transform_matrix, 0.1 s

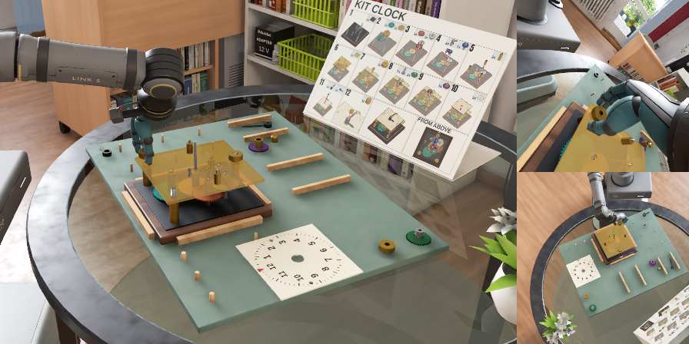R 450 -34 100, 0 0 -100, -33 94 0, 33, tips 13 16 105, 20 62 106, 5 62 105. Base. Camera 574 -1083 649, 7 87 -49, 100 -6 3
matrix: -0.942 -0.334 0.004 0.450 -0.334 0.942 0.003 -0.034 -0.004 0.002 -1.000 0.100; gripper: 0.033; thumb: 0.013 0.016 0.105; index: 0.020 0.062 0.106; middle: 0.005 0.062 0.105
base: 0.000 0.000 0.000

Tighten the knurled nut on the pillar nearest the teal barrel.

matrix: -0.681 -0.732 0.002 0.451 -0.732 0.681 0.004 -0.033 -0.005 0.002 -1.000 0.100
